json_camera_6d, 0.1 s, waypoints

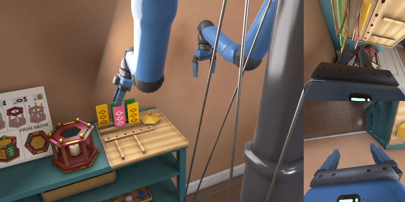R 269 -148 1242, 5 90 44, -91 23 -36, 94. L -161 -1 1111, -36 89 29, 37 42 -82, 30. Base. Camera 1450, -5 -89 -44
{"right": {"position": [0.269, -0.148, 1.242], "rotation": [0.422, 0.383, -0.822, -0.905, 0.229, -0.358], "gripper": 0.094}, "left": {"position": [-0.161, -0.001, 1.111], "rotation": [0.856, 0.184, 0.482, 0.373, 0.424, -0.825], "gripper": 0.030}, "base": [0.000, 0.000, 0.000]}

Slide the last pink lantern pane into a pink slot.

{"right": {"position": [0.269, -0.148, 1.242], "rotation": [0.422, 0.383, -0.822, -0.905, 0.229, -0.358], "gripper": 0.094}, "left": {"position": [-0.161, 0.013, 1.115], "rotation": [0.861, 0.185, 0.473, 0.366, 0.421, -0.830], "gripper": 0.030}, "base": [-0.001, 0.000, 0.000]}
